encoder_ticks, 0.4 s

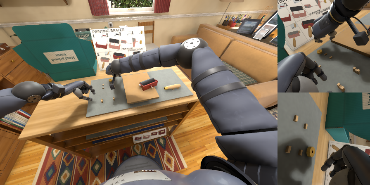R joints 103 3 -118 76 53 -41 26, 670 70 56, 57 -31 -76, 47 88 0, 20, tips 15 22 124, 15 71 125, 6 44 74, -10 41 66, -22 39 60. L joints 88 76 -92 126 75 -37 44, 473 196 83, 3 -40 -91, -94 29 -16, 12, tips 15 -27 124, 15 -66 126, 6 -43 74, -10 -40 66, -21 -39 60. Torso joints 618. Head -8 49. Camera 117 -11 469, 66 -9 -75, -14 -99 0
3215,2083,709,2916,2651,1578,2346,20,15,22,124,15,71,125,6,44,74,-10,41,66,-22,39,60,3047,2918,998,3481,2906,1623,2550,12,15,-27,124,15,-66,126,6,-43,74,-10,-40,66,-21,-39,60,618,1954,2602

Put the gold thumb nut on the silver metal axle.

3203,2043,724,2880,2679,1621,2278,20,15,22,124,15,71,126,6,44,74,-10,41,67,-21,39,60,3047,2917,998,3481,2905,1623,2551,12,15,-27,124,15,-66,126,6,-44,74,-10,-40,65,-21,-39,60,618,1954,2602
